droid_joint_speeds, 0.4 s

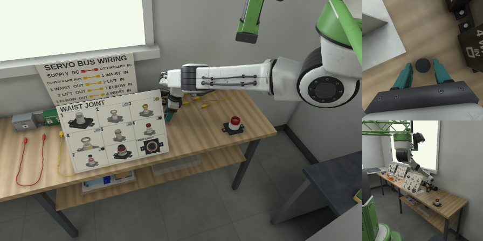R joints -76 68 120 42 -77 -53 88, 649 487 25, -11 26 -96, 94 35 -1, 53. Torso joints 536. Base. Camera -173 212 895, 67 16 -72, 27 -96 4

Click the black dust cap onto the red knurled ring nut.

[0.00, 0.00, 0.00, -0.01, 0.00, 0.00, 0.01, 1.00, 0.000, 0.000, 0.000, 0.000]
